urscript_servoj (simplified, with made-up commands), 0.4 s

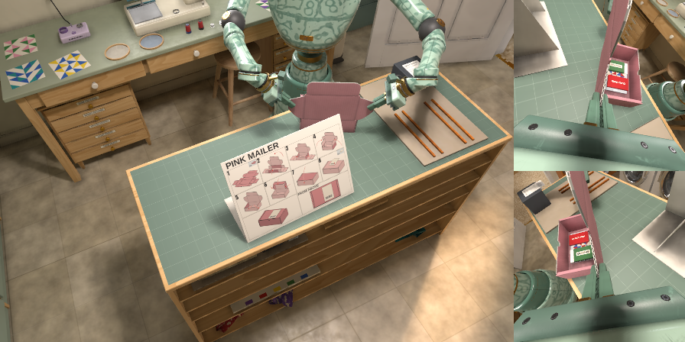R joints 75 7 -61 46 126 -92 -44, 581 26 153, -15 69 -71, 98 19 -2, 2. L joints 52 52 -38 75 136 -100 -41, 531 311 154, 9 -70 -70, -99 -15 2, 2. Torso joints 349. Base. Camera 1644 225 1220, -56 -18 -81, -26 96 -4
right: servoj([1.3012, 0.1214, -1.0640, 0.8101, 2.2024, -1.6067, -0.7664])
right: rq_move(250)
left: servoj([0.9138, 0.9137, -0.6595, 1.3115, 2.3716, -1.7463, -0.7173])
left: rq_move(250)
set_torso([0.349])
set_base([0.000, 0.000, 0.0000])

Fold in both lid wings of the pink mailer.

right: servoj([1.2020, 0.3549, -1.1597, 1.3792, 1.7858, -1.1826, -0.2497])
right: rq_move(255)
left: servoj([0.6457, 1.1162, -0.5687, 1.7345, 2.0327, -1.2116, -0.4382])
left: rq_move(255)
set_base([0.000, 0.000, -0.0001])
